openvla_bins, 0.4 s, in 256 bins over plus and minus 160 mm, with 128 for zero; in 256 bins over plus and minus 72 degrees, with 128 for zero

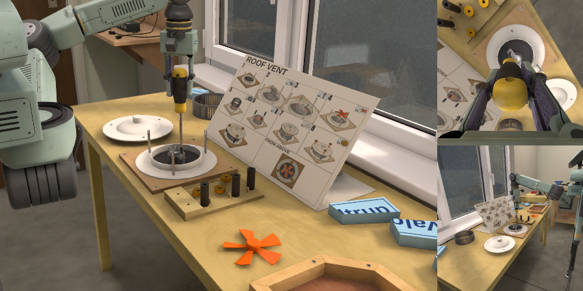R -100 -149 1162, -1 92 40, -98 -8 16, 35. Base. Camera 568, 1 -92 -40

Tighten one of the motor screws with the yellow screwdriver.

126 129 128 129 51 94 55 128 128 128
